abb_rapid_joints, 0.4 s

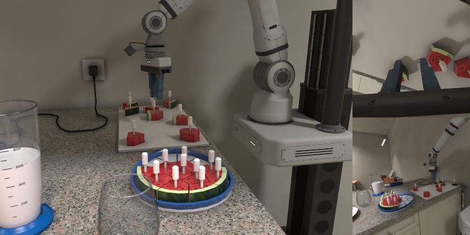R joints -3 10 119 1 50 -24, 476 27 112, 0 1 -100, 45 -89 -1, 28. Torso joints 466. Camera 581 1024 323, -16 -95 -28, -99 17 -1
MoveAbsJ [-3.4,10.4,119.4,0.7,50.4,-23.8], vmax, fine, tool0;
g_MoveTo 27.8;
Set_torso [466.2];

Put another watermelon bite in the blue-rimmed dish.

MoveAbsJ [5.4,11.7,119.5,-0.1,48.8,-28.8], vmax, fine, tool0;
